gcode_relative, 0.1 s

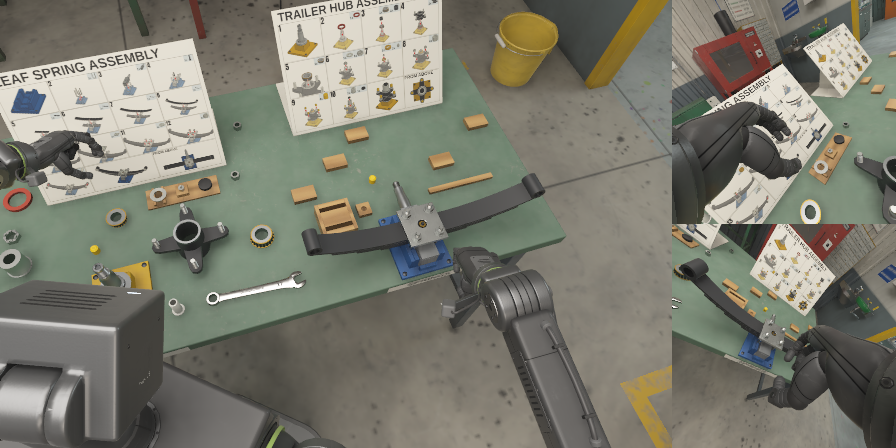R 452 -307 232, 0 1 -100, 90 43 0, 13, tips 14 21 90, 14 58 92, 6 36 62, -8 34 55, -18 33 50. L 413 407 224, 26 -29 -92, -96 -20 -21, 34, tips 13 -17 104, 20 -63 105, 5 -64 105, -8 -34 55, -18 -33 49. Base. Camera 78 -211 988, 46 16 -88, 38 -92 3

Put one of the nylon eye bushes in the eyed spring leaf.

T2 G91 G1 X-4.0 Y10.2 Z-1.1 A-2.2 B-1.0 C3.2 S35.9
